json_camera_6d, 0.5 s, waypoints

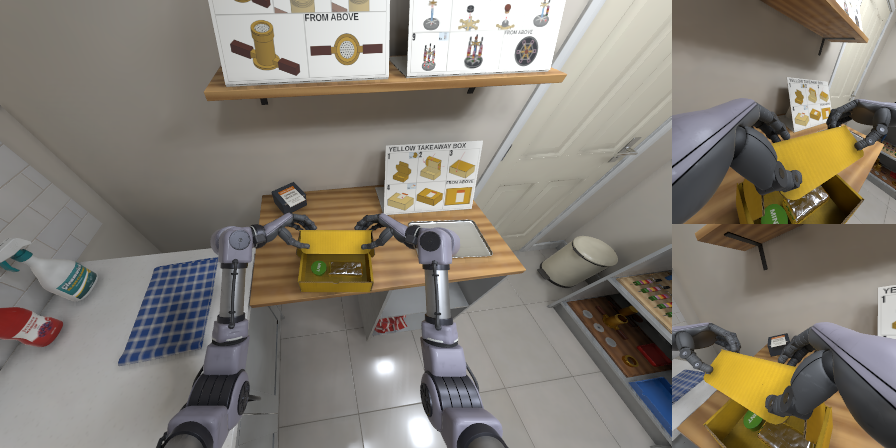R 81 39 682, -78 44 45, -21 -86 47, 48, tips 16 16 124, 23 78 126, 5 79 125, -14 80 122, -34 76 109. L -83 38 681, 78 45 45, -23 86 -46, 46, tips 16 -17 125, 23 -78 125, 5 -79 126, -14 -80 122, -34 -77 110. Base. Head 0 50. Camera 766, 0 -64 -77
{"right": {"position": [0.081, 0.039, 0.682], "rotation": [-0.593, -0.269, -0.759, -0.212, -0.857, 0.470], "gripper": 0.048, "thumb": [0.016, 0.016, 0.124], "index": [0.023, 0.078, 0.126], "middle": [0.005, 0.079, 0.125], "ring": [-0.014, 0.080, 0.122], "little": [-0.034, 0.076, 0.109]}, "left": {"position": [-0.083, 0.038, 0.681], "rotation": [0.589, -0.259, -0.765, -0.227, 0.856, -0.465], "gripper": 0.046, "thumb": [0.016, -0.017, 0.125], "index": [0.023, -0.078, 0.125], "middle": [0.005, -0.079, 0.126], "ring": [-0.014, -0.080, 0.122], "little": [-0.034, -0.077, 0.110]}, "base": [0.000, 0.000, 0.000], "head": [0.002, 0.873]}

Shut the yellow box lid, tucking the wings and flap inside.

{"right": {"position": [0.081, 0.028, 0.708], "rotation": [-0.587, -0.347, -0.731, -0.239, -0.789, 0.566], "gripper": 0.029, "thumb": [0.016, 0.029, 0.123], "index": [0.023, 0.071, 0.125], "middle": [0.005, 0.075, 0.125], "ring": [-0.014, 0.077, 0.122], "little": [-0.034, 0.073, 0.109]}, "left": {"position": [-0.084, 0.027, 0.707], "rotation": [0.587, -0.339, -0.735, -0.254, 0.785, -0.565], "gripper": 0.020, "thumb": [0.015, -0.029, 0.123], "index": [0.023, -0.070, 0.125], "middle": [0.005, -0.073, 0.125], "ring": [-0.014, -0.078, 0.122], "little": [-0.033, -0.071, 0.110]}, "base": [0.000, 0.000, 0.000], "head": [0.002, 0.873]}
